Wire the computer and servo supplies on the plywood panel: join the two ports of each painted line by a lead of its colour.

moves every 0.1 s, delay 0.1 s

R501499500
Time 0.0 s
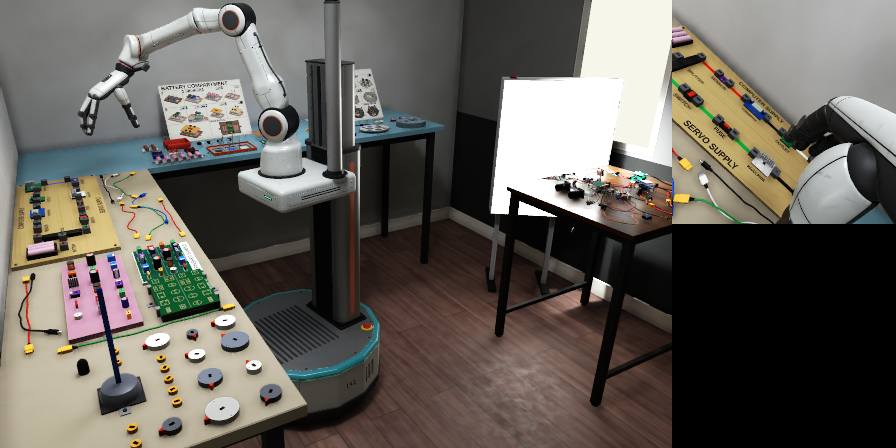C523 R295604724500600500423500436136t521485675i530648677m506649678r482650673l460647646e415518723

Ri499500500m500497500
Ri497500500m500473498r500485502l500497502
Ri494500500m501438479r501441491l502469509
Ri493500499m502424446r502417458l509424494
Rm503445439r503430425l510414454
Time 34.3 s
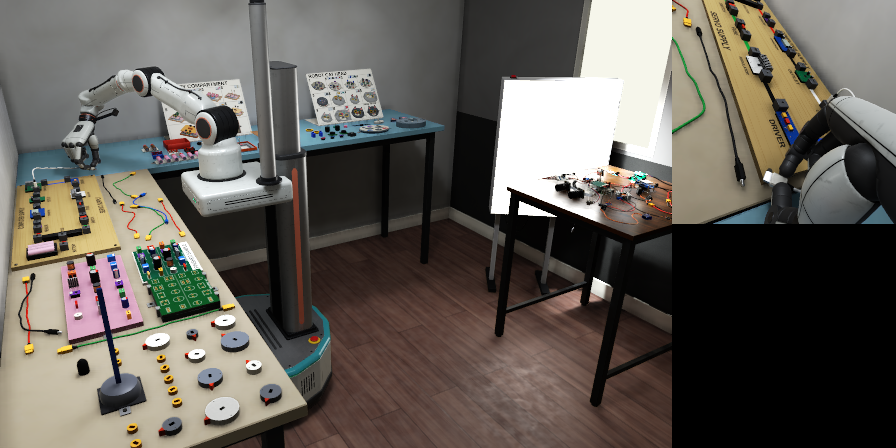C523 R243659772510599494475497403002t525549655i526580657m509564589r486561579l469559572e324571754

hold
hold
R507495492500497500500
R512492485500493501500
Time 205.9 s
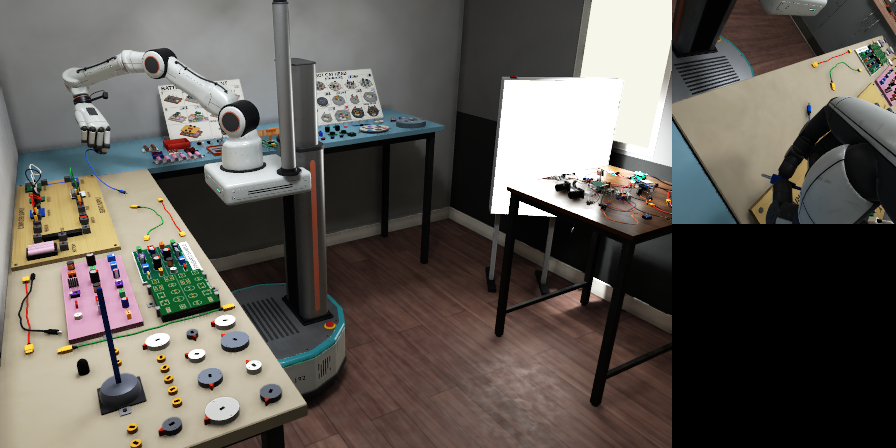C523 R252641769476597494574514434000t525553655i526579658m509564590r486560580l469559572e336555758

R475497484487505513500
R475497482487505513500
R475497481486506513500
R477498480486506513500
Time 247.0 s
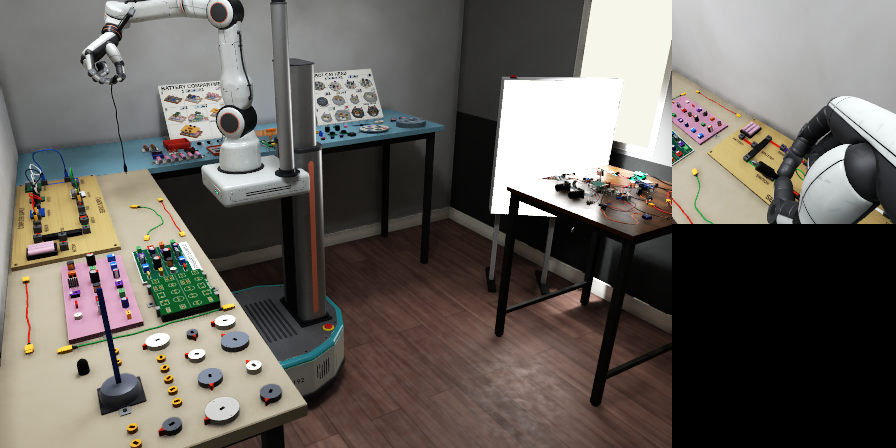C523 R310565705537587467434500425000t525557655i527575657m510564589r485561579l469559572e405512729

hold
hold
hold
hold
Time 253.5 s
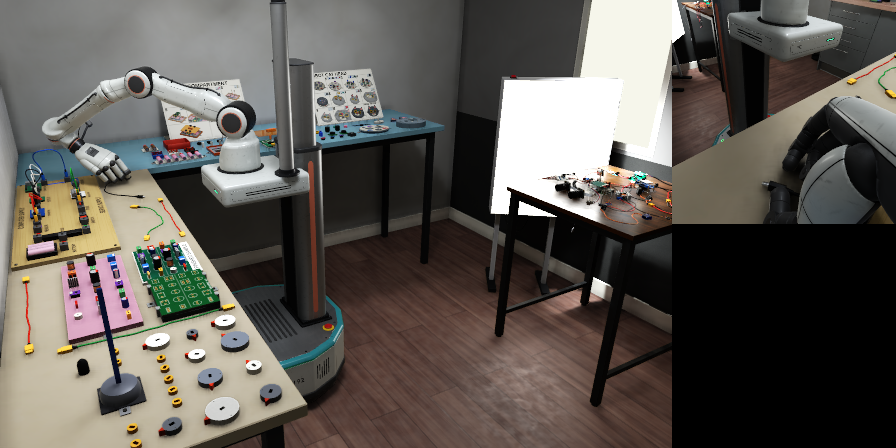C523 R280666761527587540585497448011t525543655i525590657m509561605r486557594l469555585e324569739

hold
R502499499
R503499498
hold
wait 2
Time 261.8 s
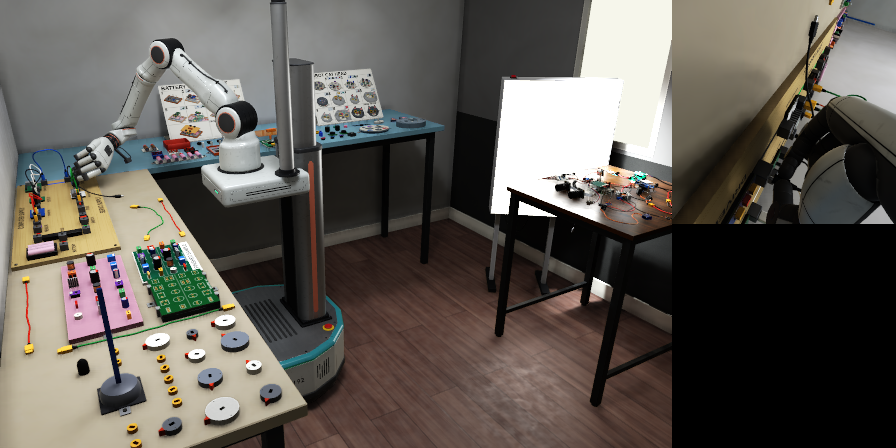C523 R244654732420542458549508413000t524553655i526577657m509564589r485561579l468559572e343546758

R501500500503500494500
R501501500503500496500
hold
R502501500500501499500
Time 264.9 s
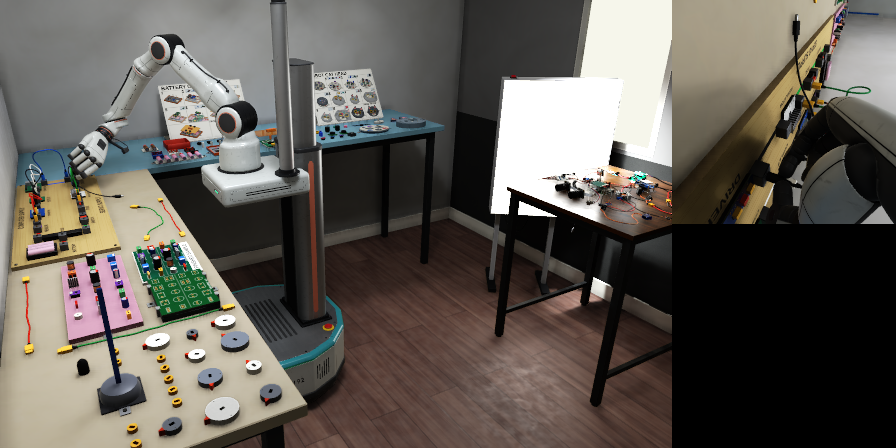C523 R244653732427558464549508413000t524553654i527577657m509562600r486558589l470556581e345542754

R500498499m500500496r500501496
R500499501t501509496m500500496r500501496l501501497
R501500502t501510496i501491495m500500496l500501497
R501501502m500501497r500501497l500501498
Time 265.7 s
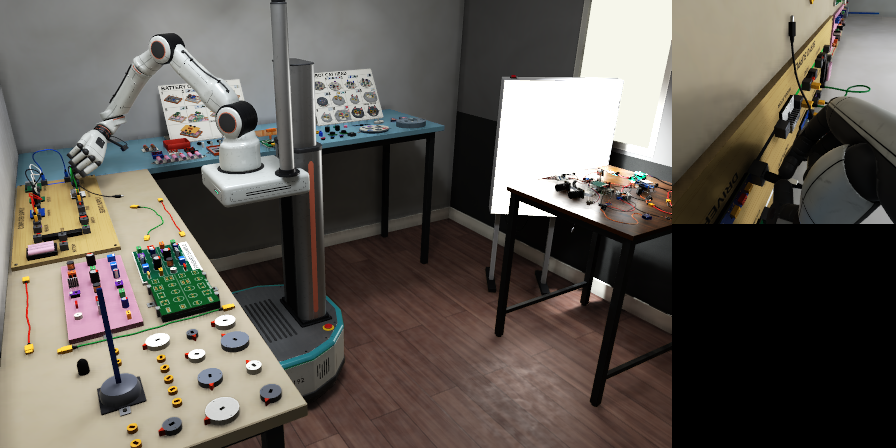C523 R244653733427558464549508413000t524554655i526578657m509563593r486559583l469558575e345542754

R501506500
Rt503513493i503486492
hold
Rt503515493i503485492m500500499r499501499l500500499
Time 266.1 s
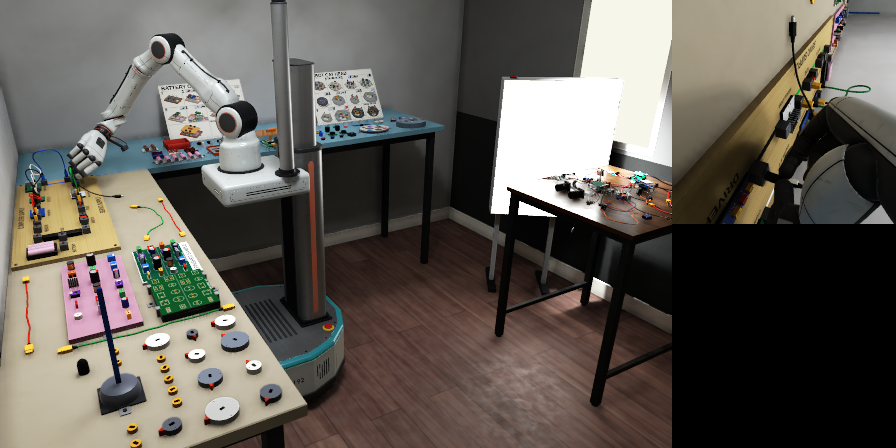C523 R244653733427558464549508413000t523554654i526578657m509563593r486560583l469558575e344542754

hold
Ri503484491
R501503500t502510495i502490494m500500502r500499502l501499502
R501501499t502501498i501500497m500500503r500498506l501500504
Rt501495500i499507499m500499510r501495507l501498509
Rt501494500i499508500m500499506r500498508
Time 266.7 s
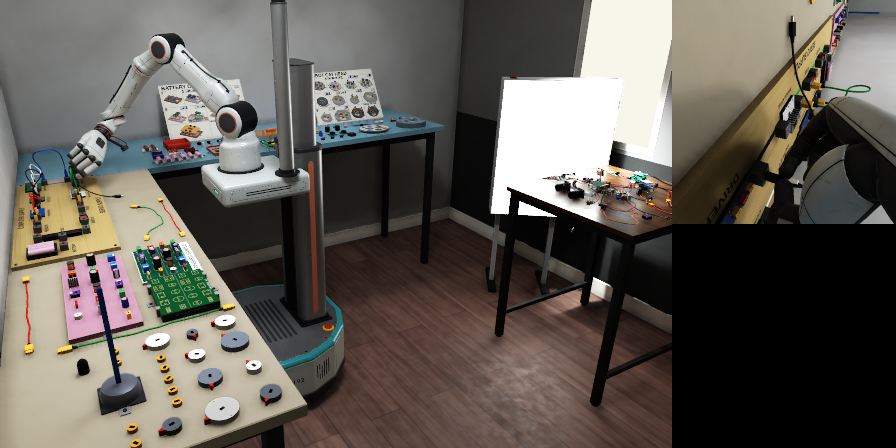C523 R244654733427559464549508413000t524553653i526580655m509562596r486558587l469557579e345542754

Rt500493501i498507501m500500504r500500506
Rt500497501i499502501m500500503r500500503l500500502
Rr500500502
Rt500501500i500499500m500500503r500500501
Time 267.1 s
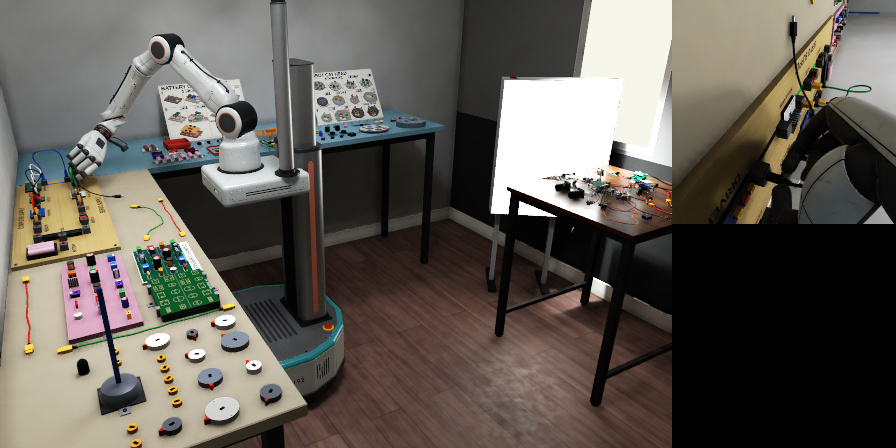C523 R244654733427559464549508413005t524547655i525586657m509562603r486557594l469556584e344542754

R502498500t500498500i500502500m499500503
R508493503t500497500i500503500
R514487506501500498500m500500502
R519480509502501493500
R521475509503501488500
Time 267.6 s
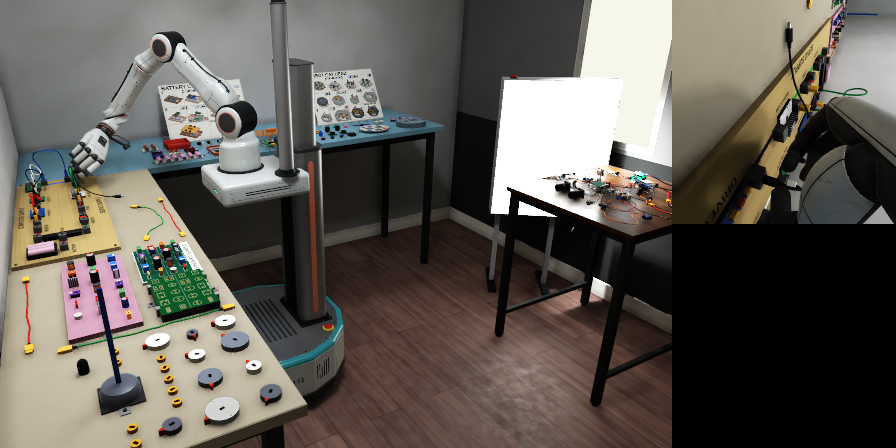C523 R248650735429561465549507413009t524545655i525589657m509562605r486557594l469556584e349538754

R520473508504500485500
R518476505505500483500
R517481499505500483500
R518485494505501482500
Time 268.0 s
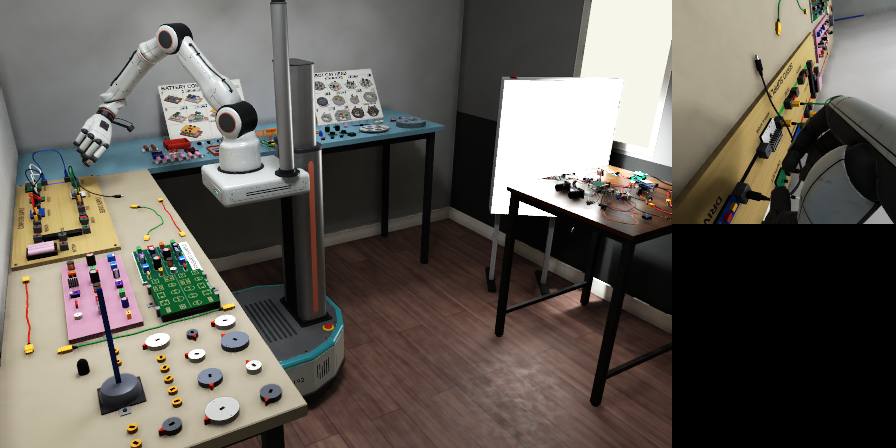C523 R258640738446579471549501413010t524544655i525589657m509562605r486557594l469556584e354532750

R519491488506501482500
R518495483506501483500
R516498480505501483500
R515500479505500483500
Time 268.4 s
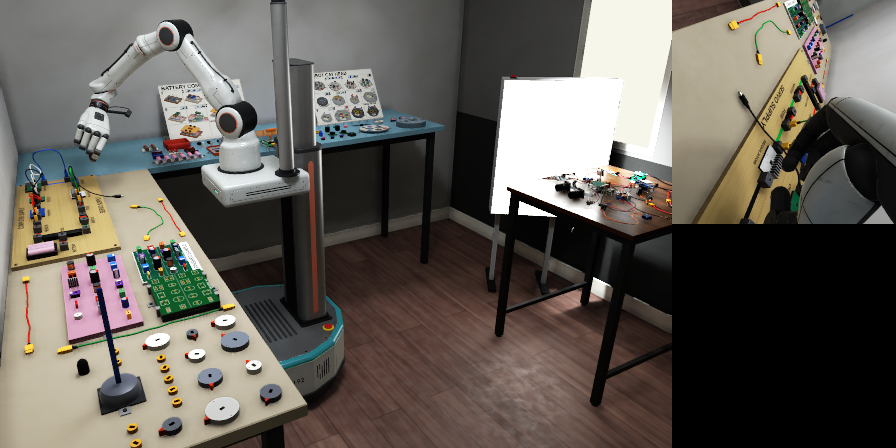C523 R266638733465591479547498412010t524544655i525589657m509562605r486557594l469556584e355530745

R514502479505500483500
R514503479505501483500
R514504478506501482500
R513505477506501483500
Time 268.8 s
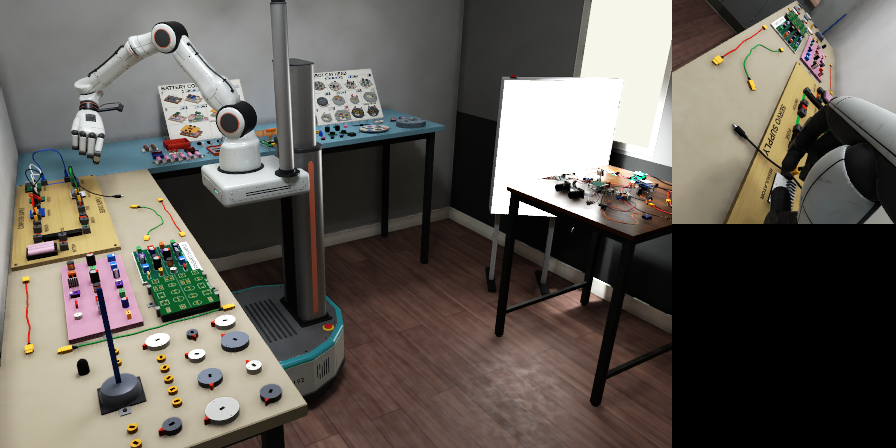C523 R274640723493599489544493411010t524544655i525589657m509562605r486557594l469556584e350533740

R513507477505502483500
R514507479505502483500
R514509479506501483500
R514512479506501484500
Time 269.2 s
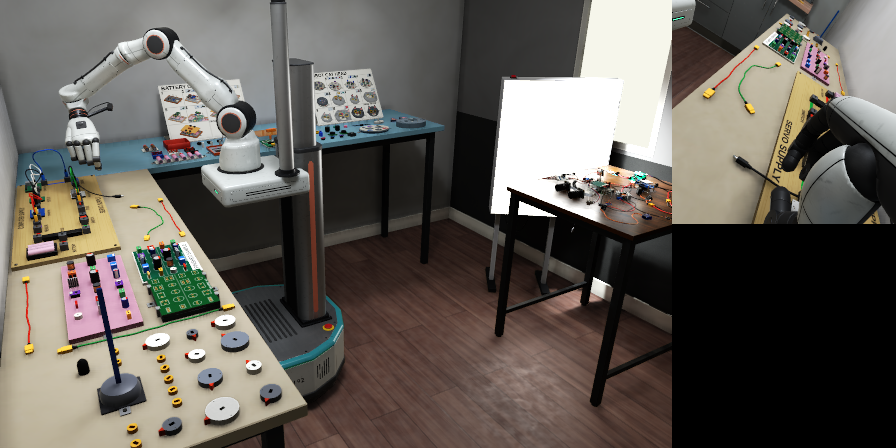C523 R281644714519598499540491409010t524544655i525589657m509562605r486557594l469556584e343538735

R514518482505501485500
R513523487504501487500
R510524493503501492500
R506520497501501496500
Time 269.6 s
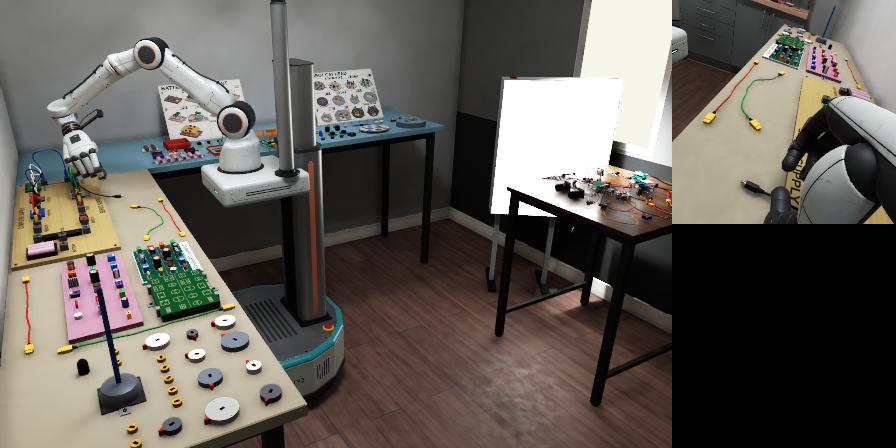C523 R287652708536593505537491408010t524544655i525589657m509562605r486557594l469556584e336546731

R504511499
hold
hold
hold
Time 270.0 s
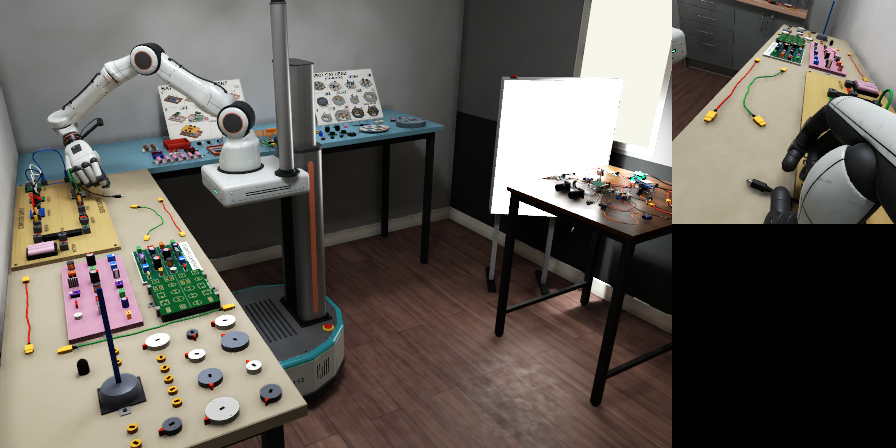C523 R288656708538592505536490407010t524544655i525589657m509562605r486557594l469556584e335548731

hold
hold
R500499501
hold
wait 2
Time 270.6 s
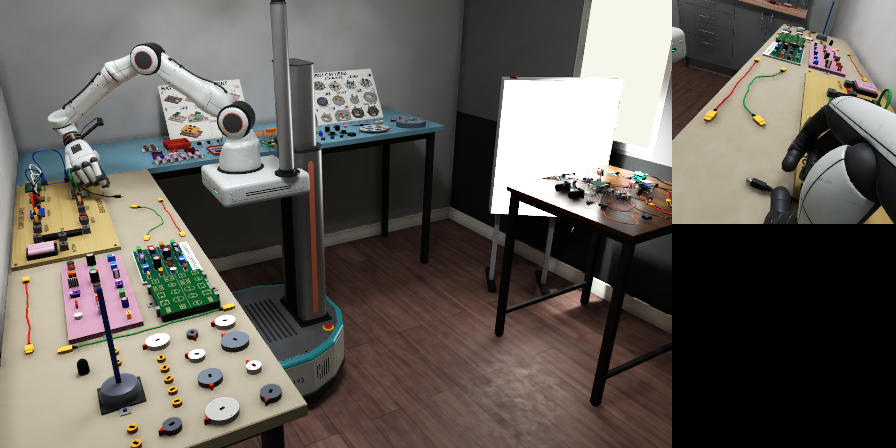C523 R288656708538592505536490407010t524544655i525589657m509562605r486557594l469556584e335548732

R509504500499501498500
R516510500498502496500
R517516500497502495500
R514519500497502494500
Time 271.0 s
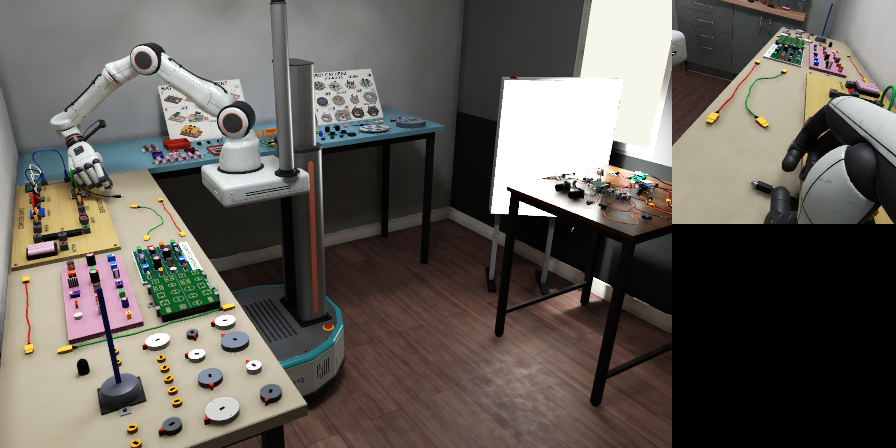C523 R293660708543590502534486407010t524544655i525589657m509562605r486557594l469556584e334549733

R508518500
R504514501
R502507501
hold
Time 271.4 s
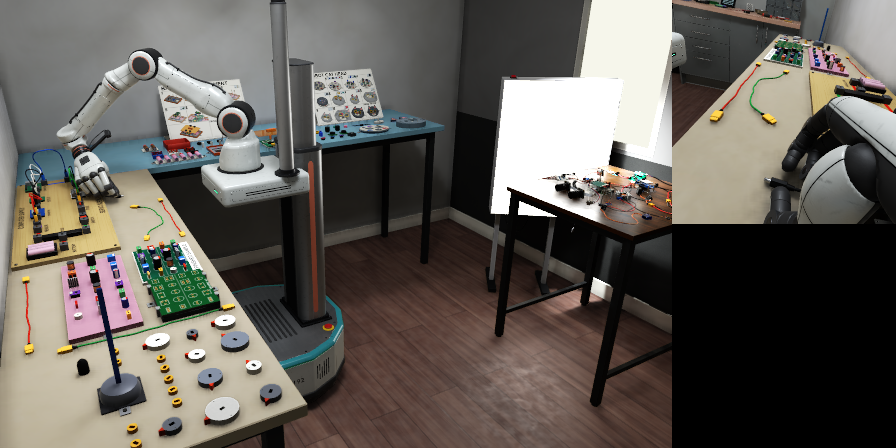C523 R295666708546589500532484407009t525545654i525589657m509562605r486557594l469556584e332553733

hold
hold
Rt499505501i500494500
hold
R502500499i500494500
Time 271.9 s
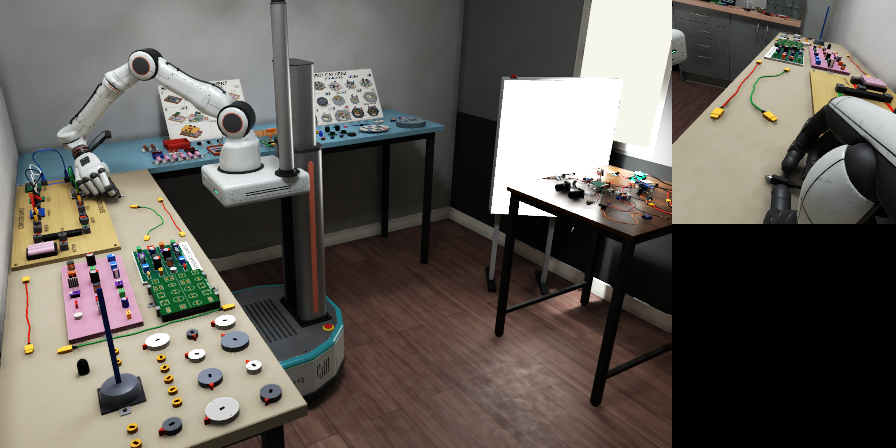C523 R295666708545589501532484407002t525550654i525584657m509562605r486557594l469556584e332553733

Rt500502500
Rt500497500i501498499
Rt500501499i501496498m500500499r500500499l501500499
Rt500504498i501493496m500500495r500500496l501501496
Rt500506498i501492497r500500496
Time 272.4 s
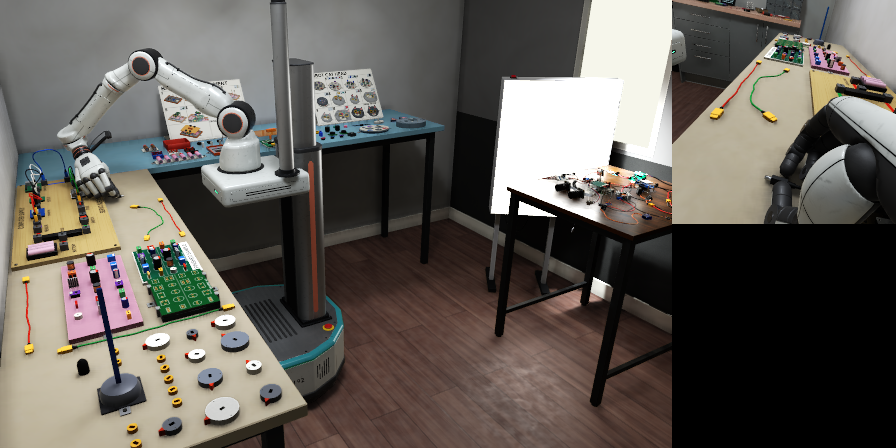C523 R295667708546589500532484407000t525551653i526579655m509561603r486557592l470556583e332553733

Rm500500495r500500496l501501496
Rt499500502i499504502m499500503r500500503l500500502
R501500500t500505499i501496499r500501503l500499503
Rt501512495i502490495m500501500r500501499l500499500
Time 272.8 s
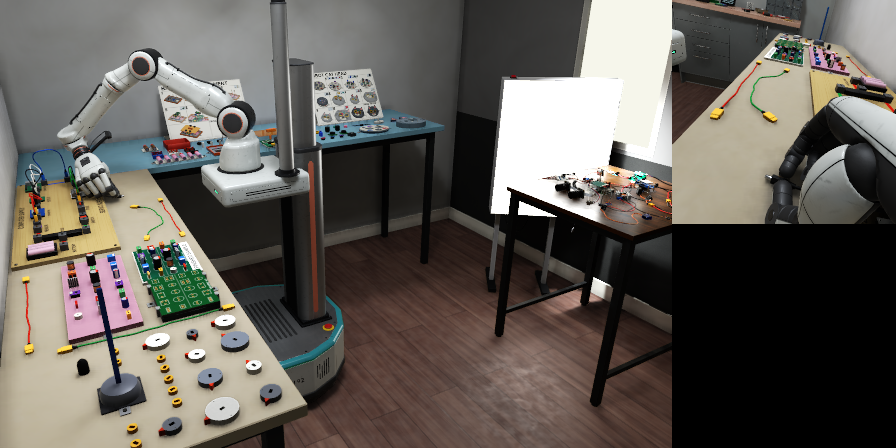C523 R295666708546589500532484407000t525552654i526579656m509561602r486557591l470557581e332553733

Rt501510495m500500495r500500496l501501496
R501500500t501511495i502489494r500500496l501501496
R501498500m500500496r500500496l501501497
R501495500t501512495i502488494m500500496r500501496l500501497
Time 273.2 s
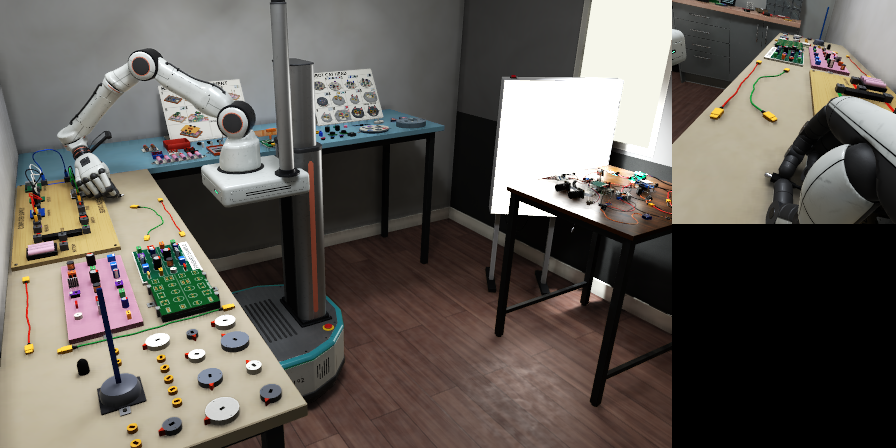C523 R295667708546589500532484407000t525554654i527578656m509561598r486557588l470557579e332553733

R501490500t501513494i502487493m500500496r500501496l500501497
R501486500m500500496r499501496l500501497
R501487500i502486492m500500496r499501496l500501497
Rt502514493m500501496l500501497
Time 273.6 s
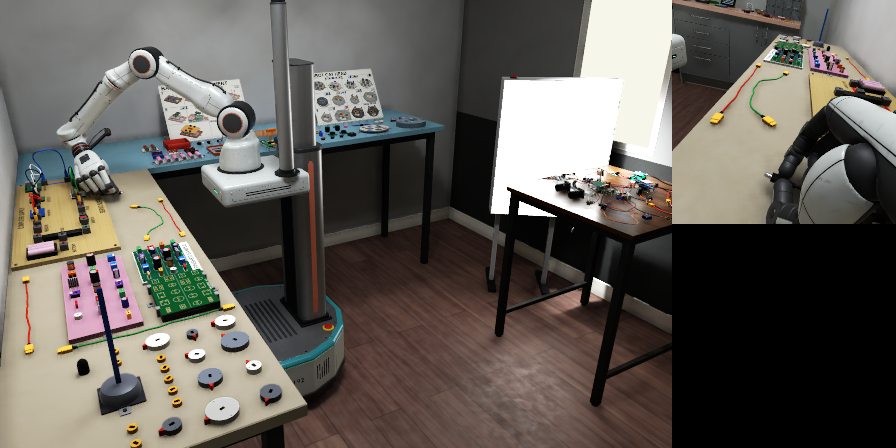C523 R295662708545589500532484407000t525554654i526578657m509562593r486558583l470559575e333550733

Rr500502498
Ri503485492m500502498
Rt502515492r500502499
R500493501499500501500i503485491
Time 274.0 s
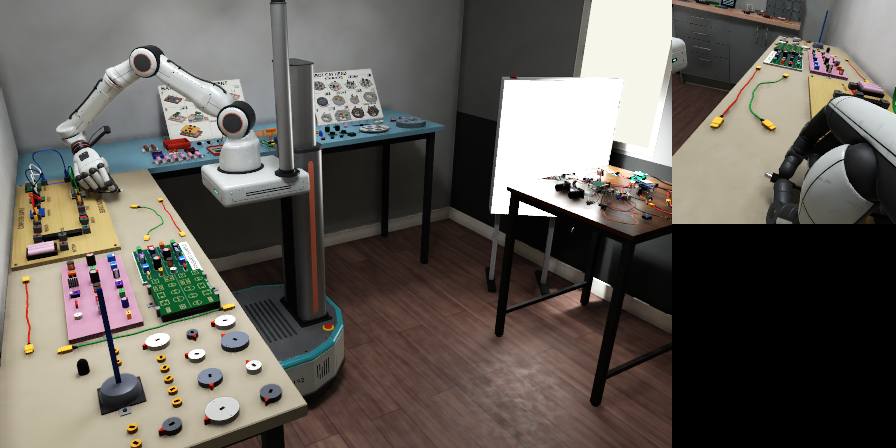C523 R295662708546589500532484407000t524554654i526578657m509564589r486560580l469559572e333550733

R497483502498500503500t502516492i503484491
R495475503497501507500i503484490
R493473504495501512500t502516491
R492475504493500515500t502517491i501484490
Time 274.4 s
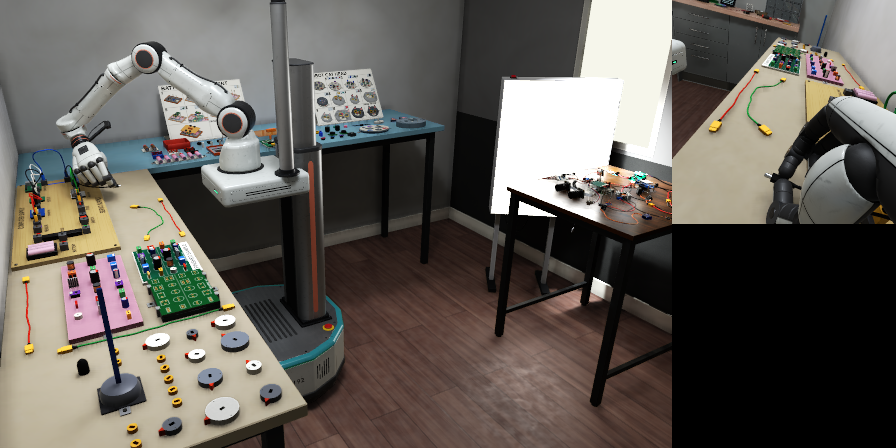C523 R293654709539592497533483407000t524554655i533577657m509564589r486560580l469559572e339543735

R491480504493500516500
R491485504493500516500t506517490
R490486504493500516500
R490488504494500516500
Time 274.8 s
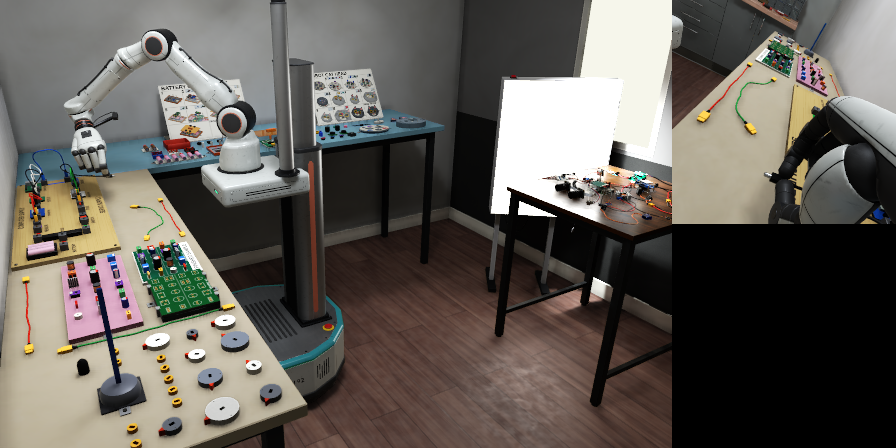C523 R286646710512598485538481410000t523554654i526578657m509564589r486561580l469559572e347535737

R490489504494500516500
R490490505494500517500
R488491505494500517500
R488492505494500517500
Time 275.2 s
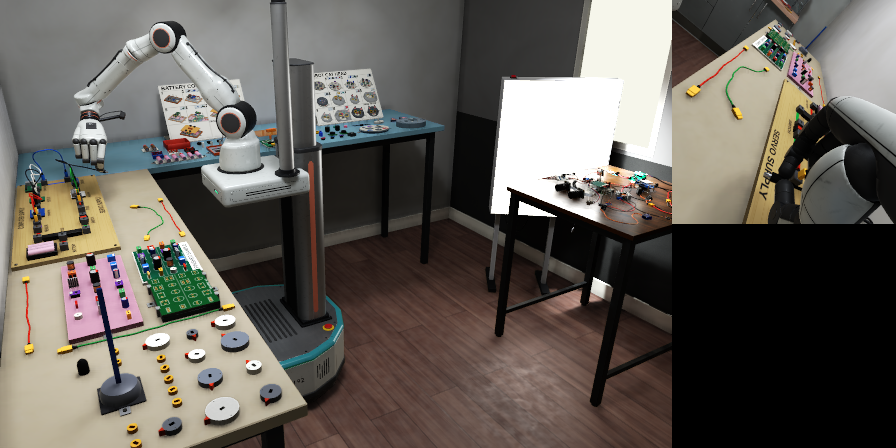C523 R280642711491597476542482411000t523554654i526578657m509564589r486561580l469559572e354529739

R488493505494500517500
R488493505494500517500
R488494505495500517500
R487495505495500517500
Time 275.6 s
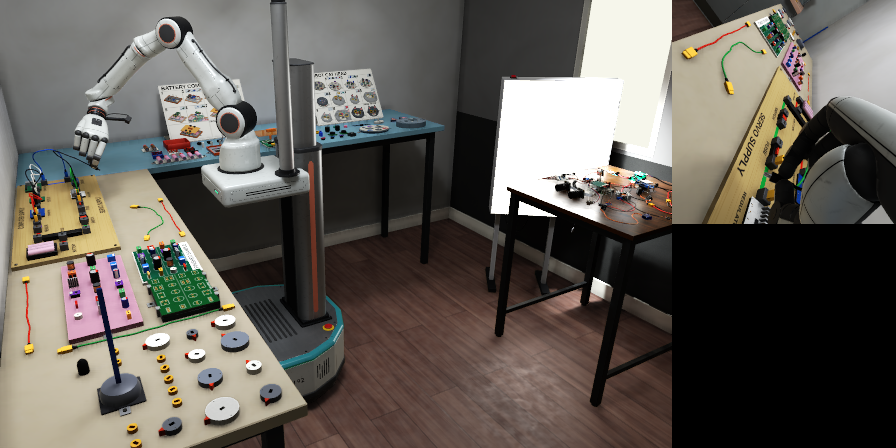C523 R273639713467589468547485413000t523554654i526578657m509564589r486561580l469559572e358527741

R486496504495500517500
R486497503495500517500
R486499502495501517500t506517491
R486501502495501517500
